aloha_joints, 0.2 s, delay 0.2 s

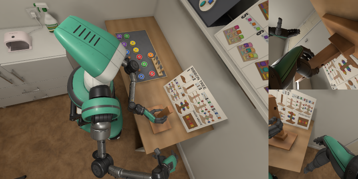R joints -4 51 54 114 81 -96 3, 388 -468 971, 0 30 -95, 100 -1 0, 96, tips 15 -12 123, 21 106 124, 4 106 125, -13 107 122, -28 104 102. L joints 66 -5 -93 100 -34 -74 -9, 455 -234 957, 99 14 5, -14 99 3, 37, tips 16 -20 125, 21 -72 126, 4 -72 125, -12 -72 122, -27 -66 109. Torso joints 197. Base. Camera 118 -399 1783, 18 40 -90, 98 -16 13
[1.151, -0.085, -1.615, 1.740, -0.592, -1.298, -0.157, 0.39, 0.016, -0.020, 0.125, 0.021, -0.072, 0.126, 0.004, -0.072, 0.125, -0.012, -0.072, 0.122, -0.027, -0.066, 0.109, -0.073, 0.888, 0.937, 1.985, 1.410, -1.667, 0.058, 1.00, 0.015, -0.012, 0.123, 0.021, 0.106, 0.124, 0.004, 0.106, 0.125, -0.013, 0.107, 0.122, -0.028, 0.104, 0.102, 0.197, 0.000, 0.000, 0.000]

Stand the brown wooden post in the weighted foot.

[1.150, -0.086, -1.615, 1.736, -0.593, -1.296, -0.155, 0.47, 0.016, -0.015, 0.125, 0.021, -0.077, 0.126, 0.004, -0.077, 0.126, -0.012, -0.077, 0.122, -0.027, -0.072, 0.109, -0.073, 0.888, 0.937, 1.985, 1.410, -1.667, 0.058, 1.00, 0.015, -0.012, 0.123, 0.021, 0.106, 0.124, 0.004, 0.106, 0.125, -0.013, 0.107, 0.122, -0.028, 0.104, 0.102, 0.197, 0.000, 0.000, 0.000]
